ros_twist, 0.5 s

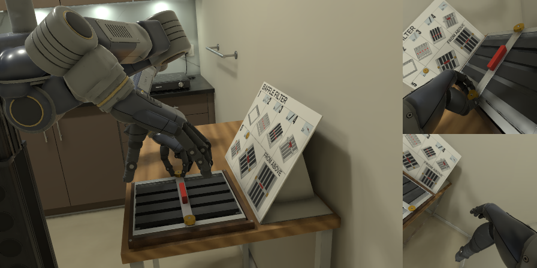R 330 -472 1136, 0 0 -100, 100 0 0, 96, tips 15 -12 123, 21 106 124, 4 106 125, -13 107 122, -28 104 102. L 378 -9 907, 6 -3 -100, -90 44 -7, 17, tips 21 -30 124, 25 -64 126, 4 -60 124, -10 -41 58, -21 -40 53. Base. Camera 317 -968 1370, 14 93 -34, 98 -17 -7

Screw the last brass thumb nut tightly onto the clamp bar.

right_twist: {linear: {x: 0.000, y: 0.001, z: 0.000}, angular: {x: 0.00, y: 0.00, z: 0.00}}
right_gripper: {position: 0.096}
right_thumb: {thumb_x: 0.000, thumb_y: 0.000, thumb_z: 0.000}
right_index: {index_x: 0.000, index_y: 0.000, index_z: 0.000}
right_middle: {middle_x: 0.000, middle_y: 0.000, middle_z: 0.000}
right_ring: {ring_x: 0.000, ring_y: 0.000, ring_z: 0.000}
right_little: {little_x: 0.000, little_y: 0.000, little_z: 0.000}
left_twist: {linear: {x: -0.001, y: 0.000, z: 0.002}, angular: {x: 0.00, y: 0.00, z: -0.15}}
left_gripper: {position: 0.001}
left_thumb: {thumb_x: -0.008, thumb_y: 0.001, thumb_z: 0.002}
left_index: {index_x: 0.000, index_y: 0.002, index_z: 0.000}
left_middle: {middle_x: 0.000, middle_y: 0.002, middle_z: 0.000}
left_ring: {ring_x: 0.000, ring_y: -0.001, ring_z: -0.002}
left_little: {little_x: -0.001, little_y: -0.003, little_z: -0.004}
cmd_vel: {linear: {x: 0.000, y: 0.000}, angular: {z: 0.000}}
